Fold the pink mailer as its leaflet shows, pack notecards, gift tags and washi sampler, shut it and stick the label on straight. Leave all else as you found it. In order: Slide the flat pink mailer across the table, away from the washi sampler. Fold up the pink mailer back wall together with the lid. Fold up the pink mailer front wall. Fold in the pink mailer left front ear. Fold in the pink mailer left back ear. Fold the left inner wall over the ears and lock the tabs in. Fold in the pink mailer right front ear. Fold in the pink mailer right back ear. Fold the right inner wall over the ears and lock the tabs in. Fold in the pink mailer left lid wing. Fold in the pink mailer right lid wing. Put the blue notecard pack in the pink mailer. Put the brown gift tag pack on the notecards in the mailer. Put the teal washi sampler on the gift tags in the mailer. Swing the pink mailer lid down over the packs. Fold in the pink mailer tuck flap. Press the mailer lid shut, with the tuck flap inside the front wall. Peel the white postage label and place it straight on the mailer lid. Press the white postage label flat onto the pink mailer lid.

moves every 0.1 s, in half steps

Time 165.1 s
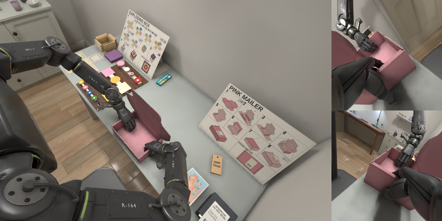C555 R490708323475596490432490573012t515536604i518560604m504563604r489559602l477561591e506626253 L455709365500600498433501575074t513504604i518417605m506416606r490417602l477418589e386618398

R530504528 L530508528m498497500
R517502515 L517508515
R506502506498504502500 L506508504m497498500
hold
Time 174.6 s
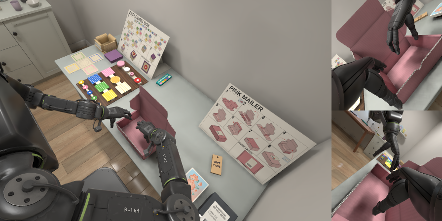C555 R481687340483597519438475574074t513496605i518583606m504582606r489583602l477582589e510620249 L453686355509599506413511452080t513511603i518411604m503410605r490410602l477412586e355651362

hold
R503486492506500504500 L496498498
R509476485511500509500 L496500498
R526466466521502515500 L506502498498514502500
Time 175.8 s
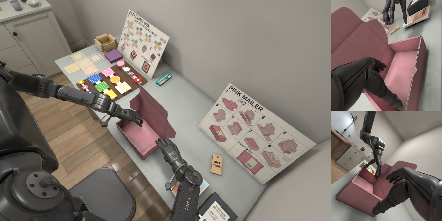C555 R505682317469578555462437568074t513496605i518583606m504582606r489583602l477582589e500625223 L465692354505600501400505496080t513511603i518411604m503410605r490410602l477412586e368646375

R569540484512546505500 L544572505500544506500
R562540506512546503500 L530580506500530504500
R559538522512546503500 L516574505500516502500
R553528543516544503500 L502566502500506500500
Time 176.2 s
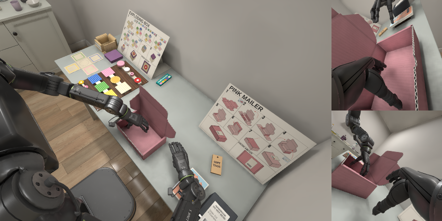C555 R518688317482573566481431570074t513496605i518583606m504582606r489583602l477582589e495631224 L472704355501600500401501516080t513511603i518411604m503410605r490410602l477412586e377645377

R544518557516540503500 L498556500
R529510548512530501500 L496540500
hold
hold
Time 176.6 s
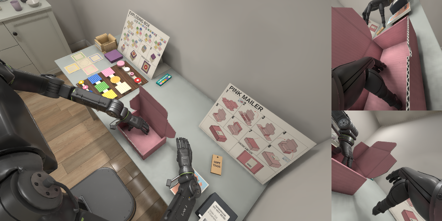C555 R524690324494567574495426567074t513496605i518583606m504582606r489583602l477582589e492637230 L472710355504600500402504517080t512511603i518411604m503411604r490410602l477412586e378646375

R502502504
Lt501499500m501499501
Lt501498501
Lm501499502
Lm500498502
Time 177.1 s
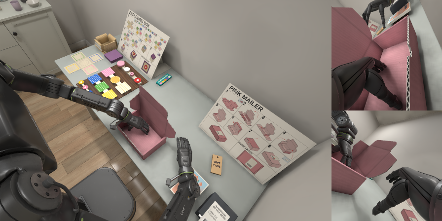C555 R524690325495567574495426567074t513496605i518583606m504582606r489583602l477582589e491638230 L472710355504600500402504517080t513512603i518411604m503411604r490410602l477412586e378646375

R500498502 Lt500497501
Lm500498502
L496518500
R500500502
hold
Lt501497501
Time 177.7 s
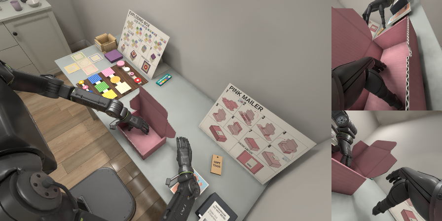C555 R524690325495567574495426567074t513496605i518583606m504582606r489583602l477582589e491638230 L472710355504600500402504517080t513511603i518411604m503411605r490410602l477412586e378646375

hold
R491502511 Lm500497501
R474502528
R456502525
R442498502498500500500
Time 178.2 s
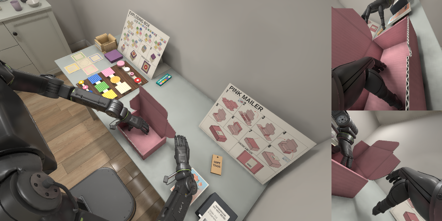C555 R521690328495567574495426567074t513496605i517582606m504582606r489583602l477582589e490639230 L472710355504600500402504517080t513511603i518411604m503411605r490410602l477412586e378646375

R437494480488500499500 Lt500496501
R438488474474502498500i501501499
R439484484464506498500 Lm500496500
R444482494458512499500
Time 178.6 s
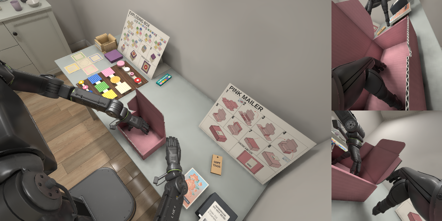C555 R511689324497575566496434575073t513496605i517581606m504582606r489583602l477582589e490634221 L472710355504600500402504517080t512511603i518411604m503411605r490410602l477412586e378646375

R448482505460518499500i502503499
R451480513462526502500 Lt501495501
R455482519468530502500
R460482528472534504500i503504500 Lm500496501
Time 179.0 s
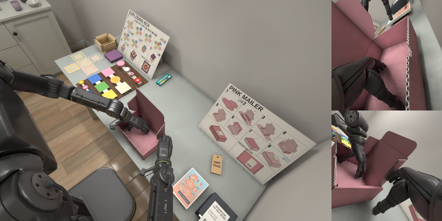C555 R503687325504588547508453588073t513496605i516580605m504582606r489583602l477582589e495626218 L472710355504600500402504517080t513511603i518411604m503411605r490410602l477412586e378646375

R464486532476536504500i503505500 Lt501494502
R466486536480540505500 Lt501494502
R470490538486542505500i503505499 Lt501494502
R475492541492544503500e475556545 Lt501493501
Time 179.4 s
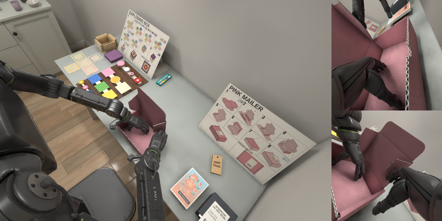C555 R497685329511594534529465589074t513496605i518582606m504582606r489583602l477582589e496629223 L472710355504600500402504517080t513510603i518411604m503410605r490410602l477412586e378646375

R483494547498544502500e469562552
R491496552498544500500i501504499e464564562 Lt501494501
R500498556498542500500i501504499e465558570 Lt501495501
R510502559496538502500 Lt501497500
